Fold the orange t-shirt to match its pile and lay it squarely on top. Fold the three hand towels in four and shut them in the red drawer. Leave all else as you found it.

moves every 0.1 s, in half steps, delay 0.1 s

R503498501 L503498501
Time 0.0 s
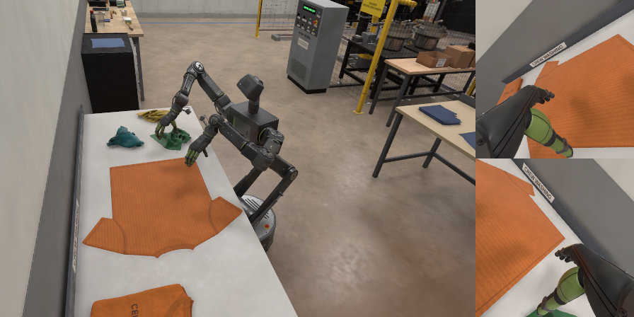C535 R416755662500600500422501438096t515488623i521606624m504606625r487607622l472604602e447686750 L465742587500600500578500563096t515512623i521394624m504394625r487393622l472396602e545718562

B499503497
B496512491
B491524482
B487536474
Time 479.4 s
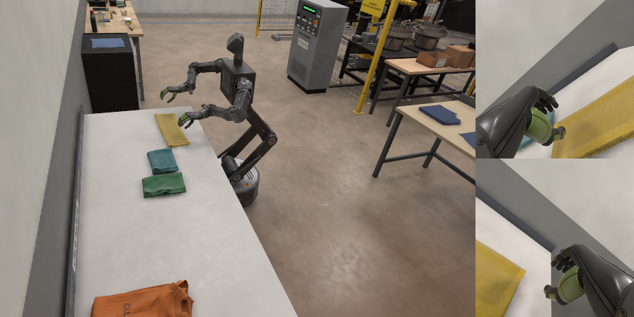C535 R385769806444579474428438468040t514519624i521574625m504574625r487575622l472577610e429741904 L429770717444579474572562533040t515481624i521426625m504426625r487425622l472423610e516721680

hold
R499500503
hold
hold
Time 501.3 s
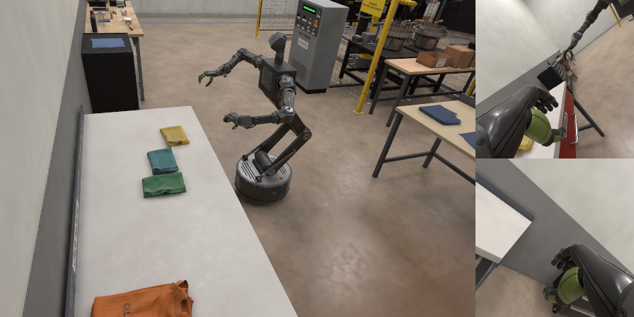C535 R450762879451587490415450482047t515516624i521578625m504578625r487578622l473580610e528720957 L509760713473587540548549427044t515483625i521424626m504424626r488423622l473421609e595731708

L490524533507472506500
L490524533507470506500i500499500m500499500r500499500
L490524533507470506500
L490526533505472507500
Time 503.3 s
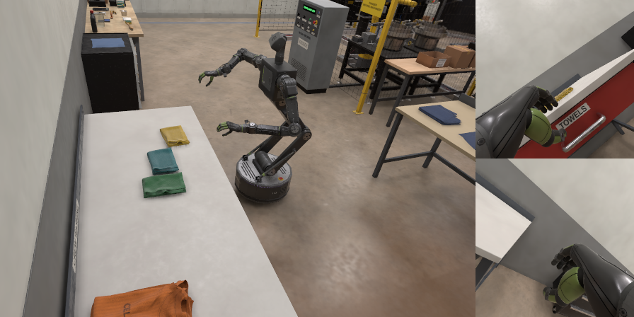C535 R450762879451586490415450482047t515516624i521578625m504578625r487578622l473580610e528720957 L492795745424565494564576505048t515485625i521422626m504422626r488422622l473419609e619774736

L478542514498476510500e479570632
L481536511499480507500e478550619
L484534509500482504500e475534598
L484532507500484504500e476518559
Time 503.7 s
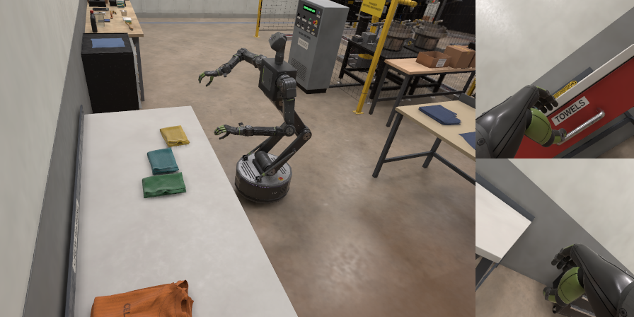C535 R450762879451587490415450482047t515516624i521578625m504578625r487578622l473580610e528720957 L487804748423560480558580515048t515485625i521422626m504422626r488422622l473419609e615790762

L484530507498486505500e475506518
L489520505498490505500e482500499
hold
hold
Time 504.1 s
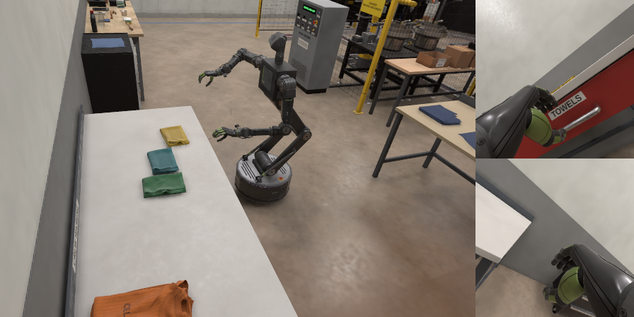C535 R450762879451586490415450482047t515516624i521578625m504578625r487578622l473580610e528720957 L484810749423557472554582519048t515485625i521422626m504422626r488422622l473419609e610792769

L500500500
L497506499
L495512498499500503500t500498500i500501500m500501500r500501500l500501500
L491520495498500505500t500499500
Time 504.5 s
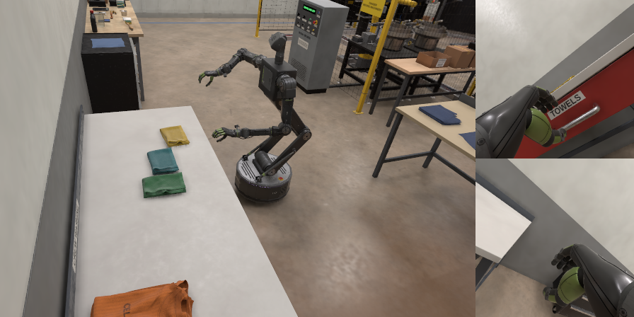C535 R450762879451586489415450482047t515516624i521578625m504578625r487578622l473580610e528720957 L484811749423557472554582519048t515485625i521422626m504422626r488422622l473419609e609792769

L487524495499500507500t500499500r500502500l500502500
L483526496499500507500t501494499i500503499m500502499
L483524496497500508500t500499500i500501500m500501500l500502500
L482522495t500495500i500503500m500502500
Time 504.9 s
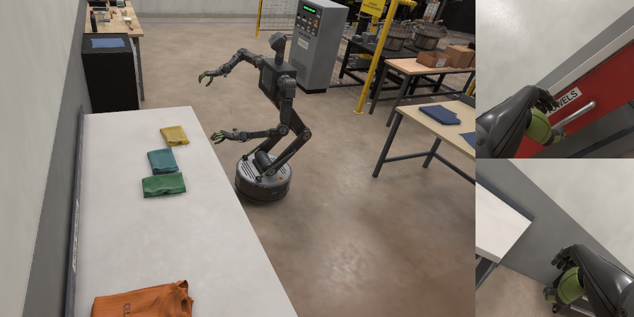C535 R450762879451586490415450482047t515516624i521578625m504578625r487578622l473580610e528720957 L480816748420553471549585518042t515481624i521424625m504424625r488423622l473421609e604790762

L482520495498500505500t500501500i500501500m500501500
L481518495t500501500
L477518493499500503500i500499500
L476516491
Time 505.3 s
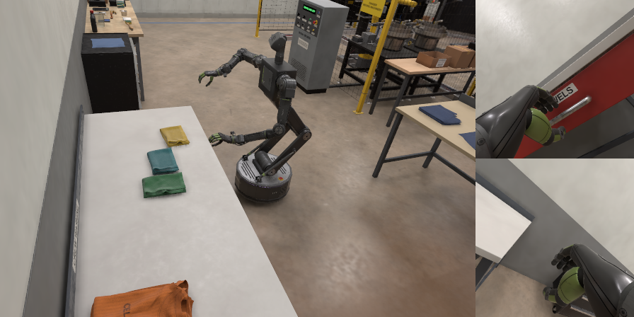C535 R450762879451586490415450482047t515516624i521578625m504578625r487578622l473580610e528720957 L476820747418549471547587516041t515481624i521426625m504425625r488424622l473422609e597789760

L476514491499500503500
L474514492
L473512492501500502500
L478508490501500502500
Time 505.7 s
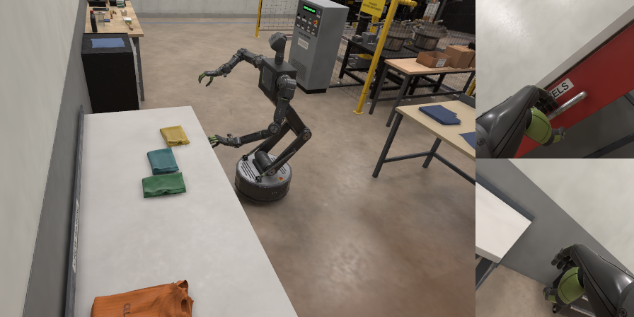C535 R450762879451587490415450482047t515516624i521578625m504578625r487578622l473580610e528720957 L470824745417548470545588516042t515481624i521425625m504425625r488424622l473422609e589788760

L486504493
L494502496
hold
L499498498500500500500
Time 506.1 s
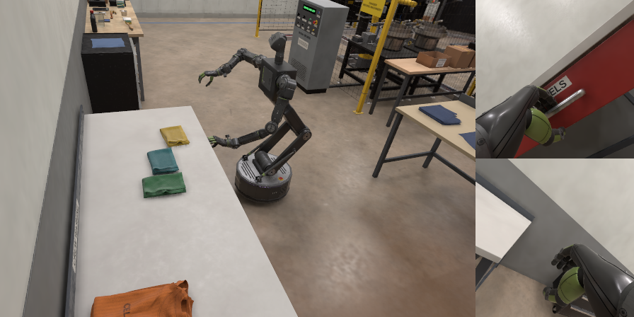C535 R450762879451586490415450482047t515516624i521578625m504578625r487578622l473580610e528720957 L468825744417547470544588516041t515481624i521426625m504425625r488424622l473422609e583786760

hold
Li500499500r500504500l500504500
L502498499t500493499i500502500m500501500
Lt501486497i500506499m500504499r500506500l500505500
L504498500t502476494i499512498m500507499l500504500
L506498499t502477493i499513497m500508498r500504500l500504500
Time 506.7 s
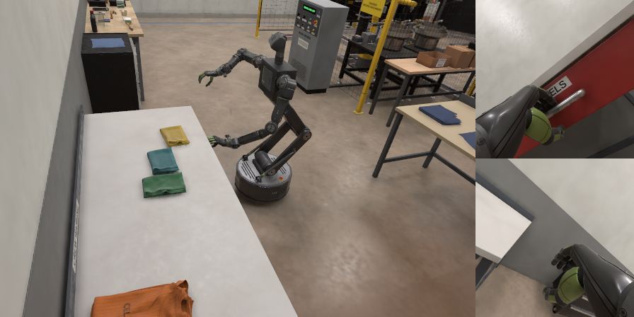C535 R450762879451587489415450482047t515516624i521578625m504578625r487578622l473580610e528720957 L467825744417547470544588516037t515478624i521427625m504425625r488427622l473426609e583786760

L506498499t499506503i500500501m500502501r500505500l500504500
Lt498510505i501498502m500502501r500505500l500505500
L504498500t499510505i501498502m500502501r500505500l500505500
L504496500t500500501i500504500m500509500r500505500l500505500
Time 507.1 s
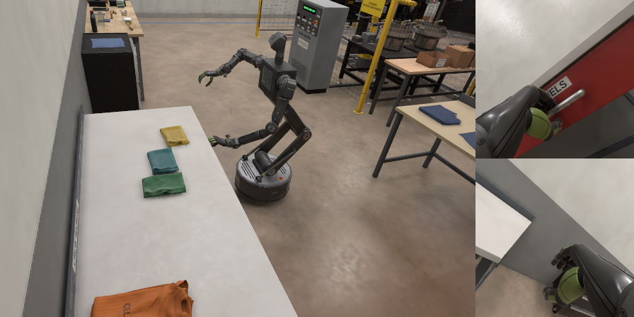C535 R450762879451587490415450482047t515516624i521578625m504578625r487578622l473580610e528720957 L468825744417547470544588516019t515467623i521435625m504432625r488434622l473432609e584787760

L506496499t500496500i500504500m500504500r500505500l500505500
Lt500496500i500504500m500504500r500505500l500505500
L506498499t500496500i500503500m500504500r500505500l500501500
Lt500497500i500504500r500505500
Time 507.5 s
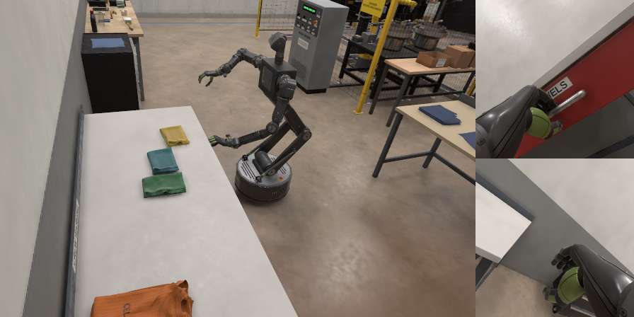C535 R450762879451587490415450482047t515516624i521578625m504578625r487578622l473580610e528720957 L469824745417547470544588516013t515467624i521438625m504438625r488439622l472436610e585787760

Lt500496500i500504500m500505500r500505500
L504498500t500496500i500504500m500505500r500505500
Lt500496500i500504500m500505500r500501500
Lt500496500i500499500m500505500r500500499
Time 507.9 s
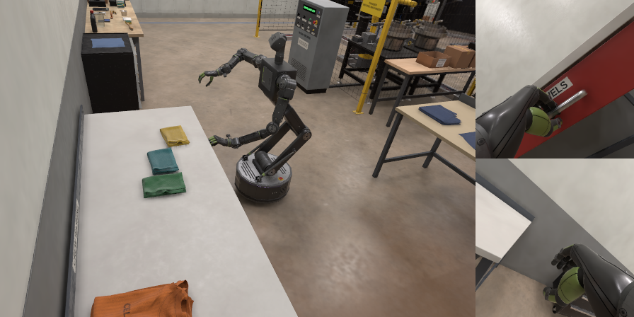C535 R450762879451587490415450482047t515516624i521578625m504578625r487578622l473580610e528720957 L469824745417547470544588516003t515462624i521443625m504444625r488445622l472436610e586787760

Lt500498499i500502499m500501500r500502499
Lt501490496i499507498m501501499r500503499l500502499
Lt502480490i499513495m501504497r500504498l500503499
Lt504472485i499517492m501507496r501506498
